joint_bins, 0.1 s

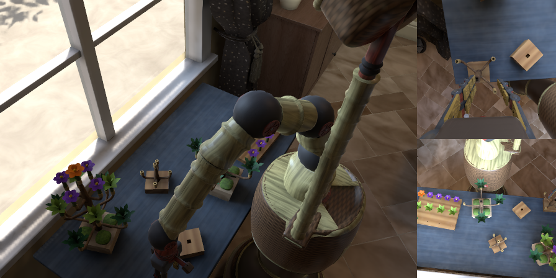R joints -66 23 28 95 0 34 64, 258 506 196, 0 -1 -100, 3 -100 1, 56. Torso joints 252. Base. Camera -83 839 1390, 36 -56 -75, -82 -56 3

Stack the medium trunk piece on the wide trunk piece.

127 132 128 124 128 127 129 108 128 128 128 128
